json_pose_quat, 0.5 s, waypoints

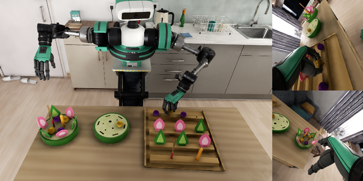R 392 -438 1093, 0 0 -100, 100 0 0, 96, tips 15 -12 123, 21 106 124, 4 106 125, -13 107 122, -28 104 102. L 467 221 890, 20 7 -98, -33 94 0, 28, tips 15 -25 124, 24 -68 126, 7 -67 125, -10 -40 62, -21 -39 56. Base. Camera 1265 -19 1630, -80 4 -60, 2 100 3
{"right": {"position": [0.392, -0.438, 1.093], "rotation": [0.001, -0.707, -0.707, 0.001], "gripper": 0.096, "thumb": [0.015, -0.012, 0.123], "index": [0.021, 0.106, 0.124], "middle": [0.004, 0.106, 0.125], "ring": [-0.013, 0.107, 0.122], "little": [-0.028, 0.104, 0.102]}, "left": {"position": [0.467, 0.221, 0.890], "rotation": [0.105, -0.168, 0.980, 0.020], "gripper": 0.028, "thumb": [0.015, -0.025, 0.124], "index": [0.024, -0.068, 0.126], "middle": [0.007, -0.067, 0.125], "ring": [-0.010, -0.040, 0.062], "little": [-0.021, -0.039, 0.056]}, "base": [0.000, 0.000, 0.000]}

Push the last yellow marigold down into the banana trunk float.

{"left": {"position": [0.479, 0.160, 0.958], "rotation": [0.106, -0.168, 0.980, 0.020], "gripper": 0.013, "thumb": [0.016, -0.030, 0.123], "index": [0.023, -0.064, 0.125], "middle": [0.007, -0.065, 0.125], "ring": [-0.010, -0.041, 0.061], "little": [-0.021, -0.040, 0.055]}}
